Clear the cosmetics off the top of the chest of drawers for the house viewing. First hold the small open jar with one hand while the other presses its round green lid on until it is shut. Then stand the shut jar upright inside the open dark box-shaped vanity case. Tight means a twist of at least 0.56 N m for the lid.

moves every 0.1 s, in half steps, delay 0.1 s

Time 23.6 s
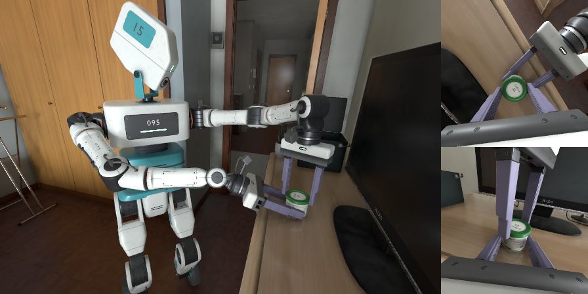C519 R563595379594532489489500401061e425573388 L561586380500600500436500577071e540539449

L500516500500592500500
L500516500500596502500
L500516500500596502500
L500516500500596500500
L500516500500596500500
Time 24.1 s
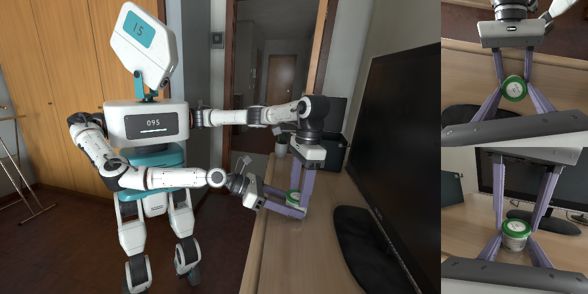C519 R563595379594532489489500401061e425573388 L561586380500600500518500598071e540539449

L500514500502596500500
L500514500502596500500
L500514502500596502500
L500514502502596502500
L500514502502596500500
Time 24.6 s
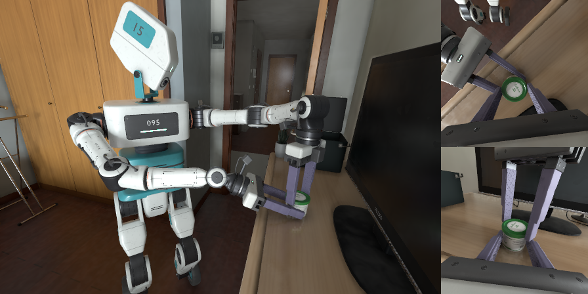C519 R563595379594532489489500401061e425573388 L561586380500600500588500548071e540539449

L500514502502596500500
L500512502502596500500
L500512502502596500500
L502512502502596500500
L502510502502596500500
